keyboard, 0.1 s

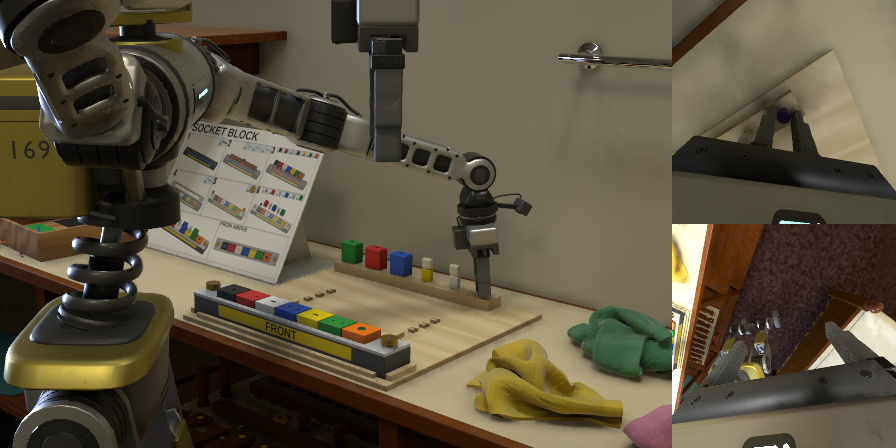R 41 132 834, 0 100 0, 0 0 -100, 110. L 258 535 1670, 10 99 1, 4 0 -100, 22. Base. Camera 1361, 0 24 97, 100 0 0

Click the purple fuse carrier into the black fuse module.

L> x22
